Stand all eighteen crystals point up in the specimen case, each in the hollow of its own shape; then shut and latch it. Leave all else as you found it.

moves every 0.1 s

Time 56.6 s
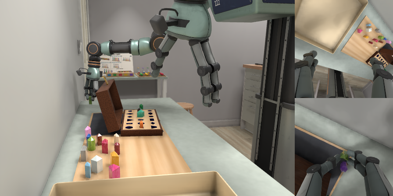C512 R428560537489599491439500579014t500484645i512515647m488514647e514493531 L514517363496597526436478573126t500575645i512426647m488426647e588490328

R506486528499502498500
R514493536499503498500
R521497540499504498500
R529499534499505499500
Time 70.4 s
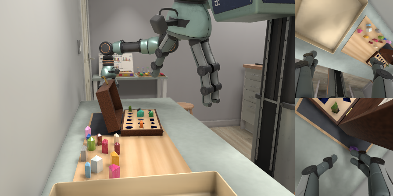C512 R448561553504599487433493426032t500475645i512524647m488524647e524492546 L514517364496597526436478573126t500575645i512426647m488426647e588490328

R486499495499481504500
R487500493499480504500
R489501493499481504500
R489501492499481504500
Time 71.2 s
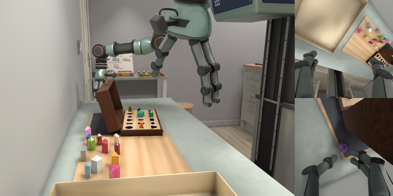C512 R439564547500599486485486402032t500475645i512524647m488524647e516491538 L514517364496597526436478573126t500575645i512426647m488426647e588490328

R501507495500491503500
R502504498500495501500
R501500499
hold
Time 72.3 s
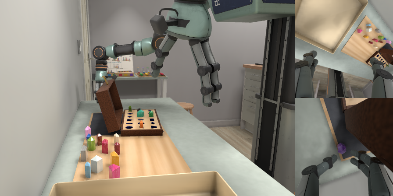C512 R439566545499599486494486401032t500475645i512524647m488524647e516492537 L514517364496597526436478573126t500575645i512426647m488426647e588490328

hold
R502503500
R503508500
R506515500
R507519501
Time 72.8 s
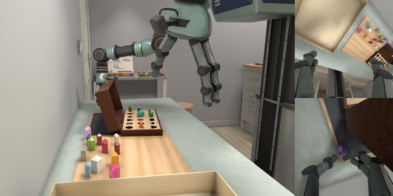C512 R440570545499599486494486401032t500475645i512524647m488524647e516492536 L514517364496597526436478573126t500575645i512426647m488426647e588490328

R507517501
R504510501
R502504500
hold
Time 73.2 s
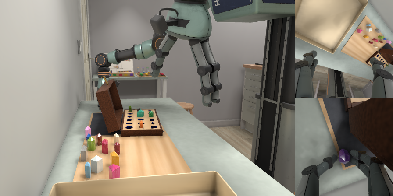C512 R442575546499599486494486401032t500475645i512524647m488524647e516493535 L514517364496597526436478573126t500575645i512426647m488426647e588490328

hold
hold
Rt500505500i500495500m500495500
hold
Rt500505500i500495500m500495500
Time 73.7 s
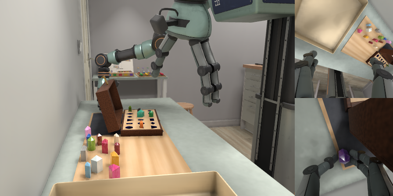C512 R442576545499599486494486401028t500477645i512522647m488522647e516493535 L514517364496597526436478573126t500575645i512426647m488426647e588490328

Rt500505500i500495500m500494500
Rt500502500i500495500m500494500
Ri500498499m500498499
Rt500506498i500496498m500496498
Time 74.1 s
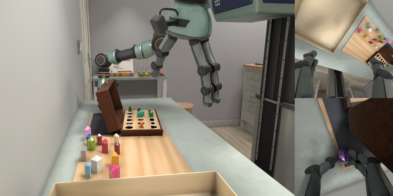C512 R442575545499599486494486401021t500480646i512518647m488518647e516493535 L514517364496597526436478573126t500575645i512426647m488426647e588490328

Rt500510496i500494497m500494497
R501497500t500511496m500493498
R499491500i500493498m500493498
R496481500
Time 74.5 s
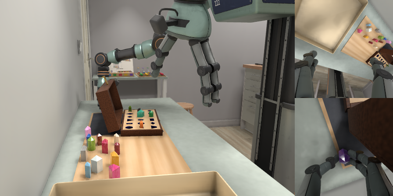C512 R441574545499599486494486401019t500481645i512518646m488518647e516493536 L514517364496597526436478573126t500575645i512426647m488426647e588490328

R493470500
R491461498499499501500
R490455495
R493453489500497500500
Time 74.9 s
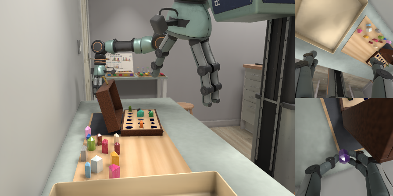C512 R437557544498599486495486401019t500481645i512518646m488518647e516491538 L514517364496597526436478573126t500575645i512426647m488426647e588490328

R496451482500496500500
R501451476499494501500
R505452473498493501500
R510456472498493501500
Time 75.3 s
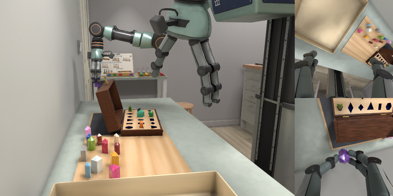C512 R437537534498599485504485401019t500481645i512518646m488518647e517491540 L514517364496597526436478573126t500575645i512426647m488426647e588490328

R516461471498493501500
R525470470498492502500
R534478469498491502500
R540486467497490503500
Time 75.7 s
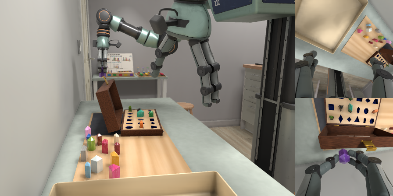C512 R448525520497598482517483403019t500481645i512518646m488518647e523494542 L514517364496597526436478573126t500575645i512426647m488426647e588490328

R542493467497490503500
R541501466497490503500
R538508465498491503500
R532516463498491502500
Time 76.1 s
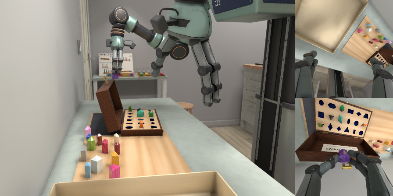C512 R465527506495598479531482407019t500481645i512518646m488518647e535501543 L515517364496597526436478573126t500575645i512426647m488426647e588490328

R524525463499491502500
R518532463500490501500
R515535464501491500500
R514536464503491499500
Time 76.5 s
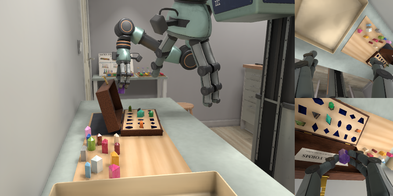C512 R472541490497598479543482412019t500481645i512518646m488518647e545512524 L514517363496597526436478573126t500575645i512426647m488426647e588490328

R515536464504491497500
R516535464505491495500
R514532467505492495500
R511530475504494496500
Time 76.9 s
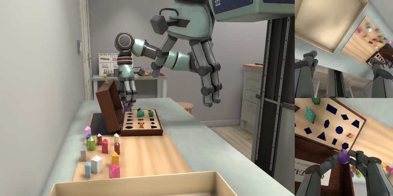C512 R478556475506599486553485417019t500481645i512518646m488518647e551515499 L514517363496597526436478573126t500575645i512426647m488426647e588490328

R508531484503496497500
R504526494
R502519499
R501510502
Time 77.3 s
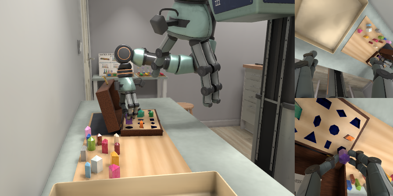C512 R480565472508599488555486418019t500481645i512518646m488518647e553515493 L514517363496597526436478573126t500575645i512426647m488426647e588490328

hold
R501500501
hold
hold
hold
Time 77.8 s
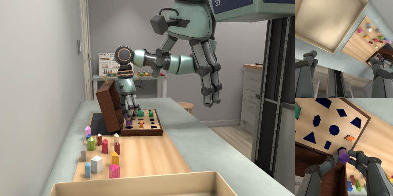C512 R480566472508599488555486417019t500481645i512518646m488518647e553515493 L514517363496597526436478573126t500575645i512426647m488426647e588490328

hold
R500499502
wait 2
R500499501
hold
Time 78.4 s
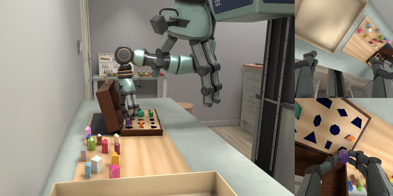C512 R479566472508599488555486417019t500481645i512518646m488518647e553515494 L514517363496597526436478573126t500575645i512426647m488426647e588490328

R501500501
R502504501501500501500
R502507500501500502500
R501509500
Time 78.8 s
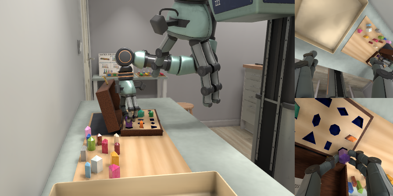C512 R479569472506599489555487417019t500481645i512518646m488518647e554515493 L514517363496597526436478573126t500575645i512426647m488426647e588490328

R501509501
R501509501
R501508501
hold
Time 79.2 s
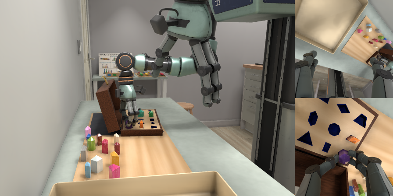C512 R480573472506599489555487417019t500481645i512518646m488518647e554515493 L514517363496597526436478573126t500575645i512426647m488426647e588490328

hold
hold
R501500501t500505498i500497499m500496499
Rt500499500i500499500m500499500
Rt500498500i500502500m500502500
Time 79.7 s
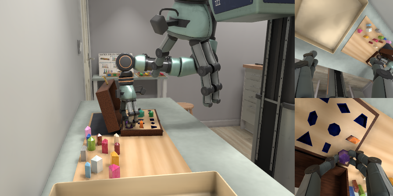C512 R480573472506599489555487417021t500480645i512518647m488518647e554515494 L514517363496597526436478573126t500575645i512426647m488426647e588490328

R500498501t500498500i500503500m500503500
R500493501t500497500i500504500m500504500
R500486501500501500500t500494500i500507500m500507500
R499476499499504500500i500505500
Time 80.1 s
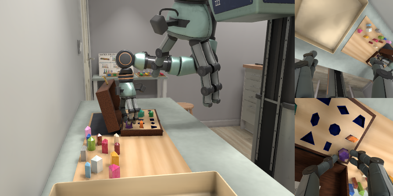C512 R479569472506599489554487417031t500475646i512524647m488524647e554515493 L514517363496597526436478573126t500575645i512426647m488426647e588490328

R497467497499508500500
R495465496498513501500
R493468494497517501500
R492473493496519500500
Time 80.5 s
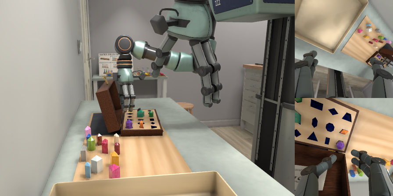C512 R476555470502599485536485408036t500473646i512526647m488526647e553515492 L514517363496597526436478573126t500575645i512426647m488426647e588490328

R492476493495519500500
R493478494495519500500
R493479495495519500500
R493480494495518499500
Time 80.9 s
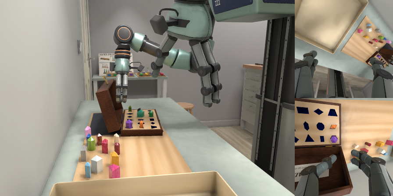C512 R473546467497597478509478403036t500473646i512526647m488526647e550514491 L514517363496597526436478573126t500575645i512426647m488426647e588490328

R493480494495518499500
R492481494495519499500
R492481494495519498500
R491482494494518498500
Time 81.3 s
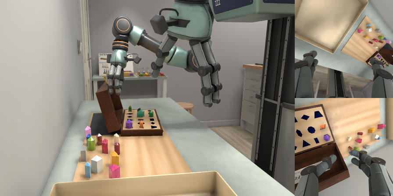C512 R469538463492596472482471406036t500473646i512526647m488526647e547513490 L514517363496597526436478573126t500575645i512426647m488426647e588490328

R490483495494518498500
R490485496495518497500
R488485495496519497500
R486487494496519496500
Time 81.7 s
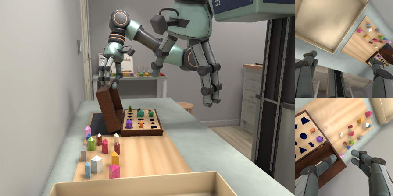C512 R464532461488594469456466417036t500473646i512526647m488526647e542512490 L514517363496597526436478573126t500575645i512426647m488426647e588490328

R484489494497518495500
R483492495498517493500
R481495495499518492500
R481500495500517492500
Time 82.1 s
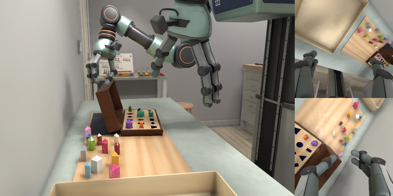C512 R456529458490595469433471432036t500473646i512526647m488526647e534509488 L514517363496597526436478573126t500575645i512426647m488426647e588490328

R481503493502517492500
R482507493504517491500
R483510493505516491500
R485513494505516491500
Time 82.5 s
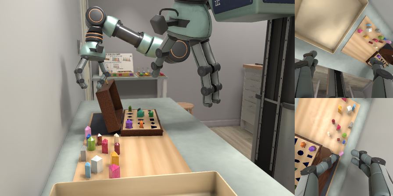C512 R448533455496597477415485450036t500473646i512526647m488526647e525504484 L514517363496597526436478573126t500575645i512426647m488426647e588490328

R487516494506516492500
R489520495507516493500
R491522496508516494500
R493526498509516495500
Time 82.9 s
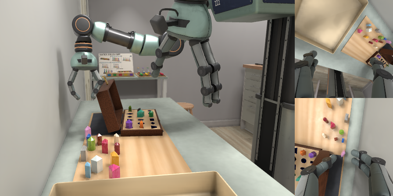C512 R443543453503599488404499471036t500473646i512526647m488526647e518498481 L514517363496597526436478573126t500575645i512426647m488426647e588490328

R493530500510516497500
R493533506511514500500
R494534510512513502500
R495534513512510503500
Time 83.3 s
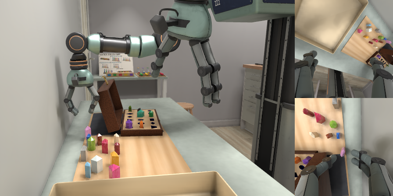C512 R440557456503600504400503492036t500473646i512526647m488526647e515494478 L514517363496597526436478573126t500575645i512426647m488426647e588490328

R497533514511506503500
R498524511507503503500
R500515506504501502500
R501507503
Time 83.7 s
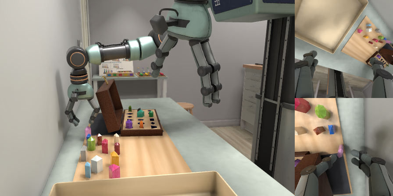C512 R439567459500599514400501496036t500473646i512526647m488526647e512492478 L514517363496597526436478573126t500575645i512426647m488426647e588490328

hold
hold
R503502502t500504500i500496500m500495500
R505506502499501501500t500505500i500495500m500494500
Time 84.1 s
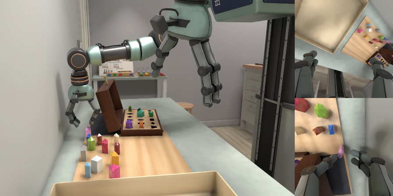C512 R439568459500599514400501496034t500474645i512525647m488525647e513492478 L514517363496597526436478573126t500575645i512426647m488426647e588490328

R506512502t500505500i500495500m500494500
R507517502500501501500t500502500i500499500m500498500
R507515502t500505499i500496499m500496499
R505510501t500502500i500499500m500498500
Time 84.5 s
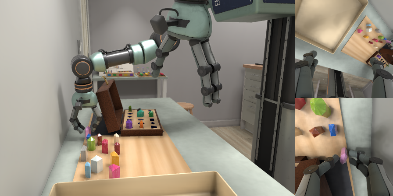C512 R442574460499599514400500497023t500480645i512520646m488519647e514494478 L514517363496597526436478573126t500575645i512426647m488426647e588490328

R502504501t500505499i500496499m500495499
Rt500499500i500500501m500501500
Rm500501500
hold
Rt500503501i500496500m500496500
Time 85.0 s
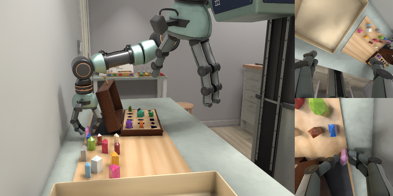C512 R442575460499599514400499497022t500480645i512519647m488519646e514494478 L514517363496597526436478573126t500575645i512426647m488426647e588490328

Ri500494499
Rt500504500i500494499m500495500
Rt500506500i500495500m500495500
Rt500506500i500495500m500495500
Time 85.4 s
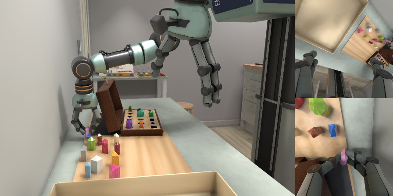C512 R442575460499599514400499497011t500485646i512513647m488513647e514494478 L514517363496597526436478573126t500575645i512426647m488426647e588490328

Rt500501500i500495500m500495500
Rt500503498i500498499m500498499
Rt500507496i500496497m500495497
R501499501t500512495i500494497m500494497
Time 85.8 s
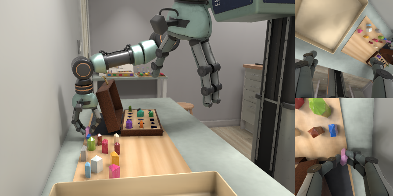C512 R442575460499599514400500497010t500486645i512512646m488512646e514494478 L514517363496597526436478573126t500575645i512426647m488426647e588490328

R500494501t500510496
R498486501500500499500m500493497
R494474500
R490463500499500500500
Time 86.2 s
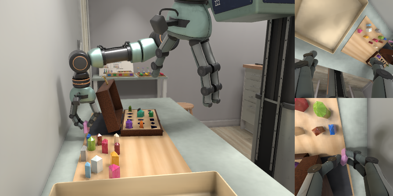C512 R440570460500599514400500497009t500486645i512512646m488512646e514493478 L514517363496597526436478573126t500575645i512426647m488426647e588490328

R491457498498501500500
R494453497496503501500
R498452498494504502500
R504457503492504503500
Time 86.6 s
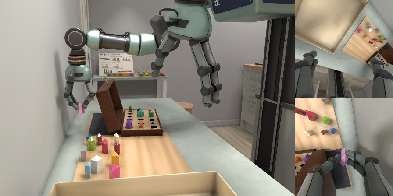C512 R437549458498600507400498501009t500486645i512512646m488512646e514494478 L514517363496597526436478573126t500575645i512426647m488426647e588490328

R508456513491503505500
R513458523492501508500
R519461531494499510500
R526466534497497511500
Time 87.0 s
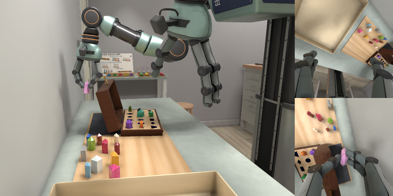C512 R443532468485599496401486503009t500486645i512512646m488512646e523502483 L514517363496597526436478573126t500575645i512426647m488426647e588490328

R534473536500496512500
R540480535503495512500
R544489535505495510500
R544497533507495507500
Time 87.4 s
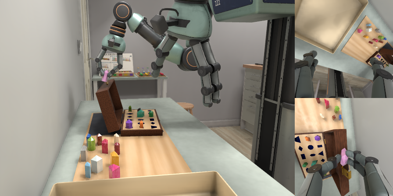C512 R460525482470595499405470494009t500486645i512512646m488512646e541512490 L515517363496597526436478573126t500575645i512426647m488426647e588490328

R542507533508494502500
R540516534508494498500
R539524535507494494500
R536527534506495492500
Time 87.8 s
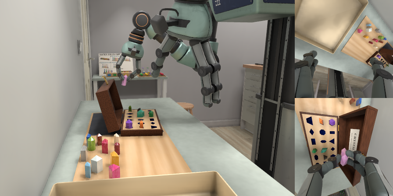C512 R477532496473596506405475483009t500486645i512512646m488512646e558516504 L514517363496597526436477573126t500575645i512426647m488426647e588490328

R534529534506495491500
R534530533505495490500
R533531533504495489500
R532532532503495490500
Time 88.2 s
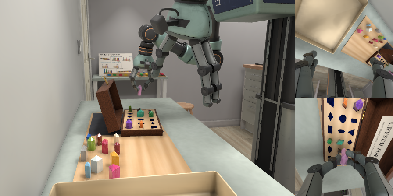C512 R491546510487598512404490474009t500486645i512512646m488512646e569513526 L514517363496597526436477573126t500575645i512426647m488426647e588490328

R530532530502495491500
R527531528501496492500
R520531521501497495500
R511530512500498498500
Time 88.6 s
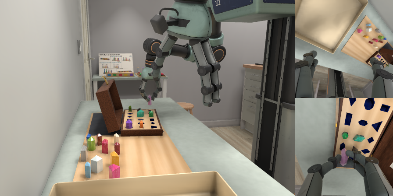C512 R501558520495599513405499469009t500486645i512512646m488512646e577506542 L514517364496597526436478573126t500575645i512426647m488426647e588490328

R506524504500499499500
R502516501
R501509500
hold
